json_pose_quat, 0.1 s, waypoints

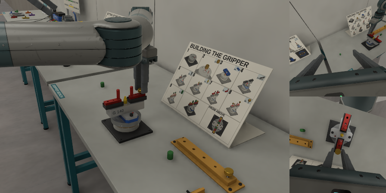R 669 -152 952, 0 0 -100, -13 99 0, 29. L 481 332 1194, 71 -24 -66, -36 -93 -4, 128. Base. Camera 229 -941 1353, 45 78 -43, 87 -50 0
{"right": {"position": [0.669, -0.152, 0.952], "rotation": [0.000, -0.063, 0.998, 0.001], "gripper": 0.029}, "left": {"position": [0.481, 0.332, 1.194], "rotation": [0.056, 0.894, -0.175, 0.408], "gripper": 0.128}, "base": [0.000, 0.000, 0.000]}

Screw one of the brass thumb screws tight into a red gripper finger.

{"right": {"rotation": [0.000, -0.069, 0.998, 0.001], "gripper": 0.000}, "left": {"position": [0.481, 0.331, 1.194], "rotation": [0.056, 0.894, -0.176, 0.409]}}
